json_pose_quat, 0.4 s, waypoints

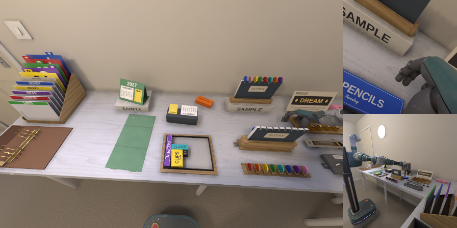R 558 -589 60, -1 14 -99, 100 1 -1, 62, tips 15 9 124, 24 85 125, 7 85 125, -10 40 66, -21 39 59. Base. Camera 131 -2 594, 67 4 -74, 6 -100 0
{"arm": {"position": [0.558, -0.589, 0.060], "rotation": [0.052, -0.701, -0.710, -0.046], "gripper": 0.062, "thumb": [0.015, 0.009, 0.124], "index": [0.024, 0.085, 0.125], "middle": [0.007, 0.085, 0.125], "ring": [-0.010, 0.040, 0.066], "little": [-0.021, 0.039, 0.059]}, "base": [0.000, 0.000, 0.000]}

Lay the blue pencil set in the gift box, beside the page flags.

{"arm": {"position": [0.555, -0.578, 0.026], "rotation": [0.053, -0.694, -0.716, -0.045], "thumb": [0.015, 0.008, 0.124], "middle": [0.007, 0.086, 0.125], "ring": [-0.010, 0.040, 0.065]}}
